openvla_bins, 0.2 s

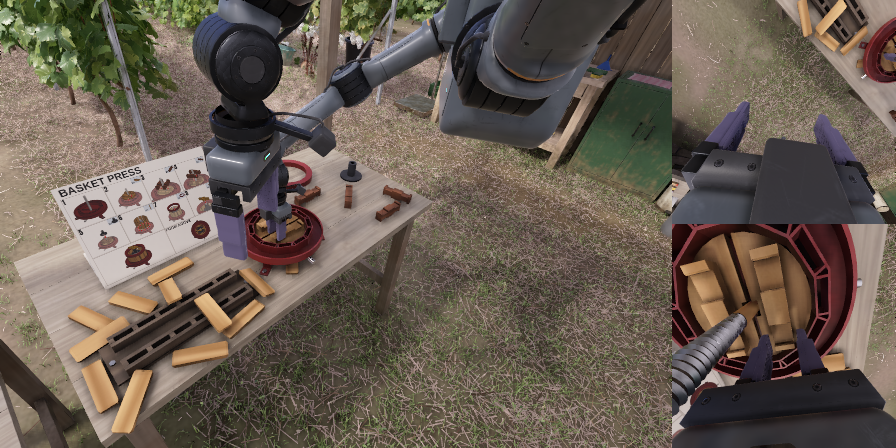R -187 26 1088, -7 76 64, 72 49 -50, 36. L -112 0 467, -8 77 64, 23 -61 76, 94. Base. Camera 1610, 8 -77 -63

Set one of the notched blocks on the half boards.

146 127 111 128 127 128 97 128 128 128 128 128 128 255 128 128 128
